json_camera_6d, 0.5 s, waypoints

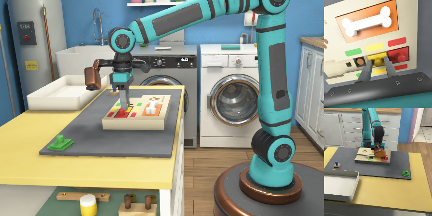R -128 -11 1109, 3 95 31, -11 31 -95, 34. Camera 385, -3 -95 -30
{"arm": {"position": [-0.128, -0.011, 1.109], "rotation": [0.994, 0.005, -0.110, -0.106, 0.307, -0.946], "gripper": 0.034}}

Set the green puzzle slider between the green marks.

{"arm": {"position": [-0.161, -0.033, 1.057], "rotation": [0.994, 0.007, -0.108, -0.105, 0.308, -0.946], "gripper": 0.034}}
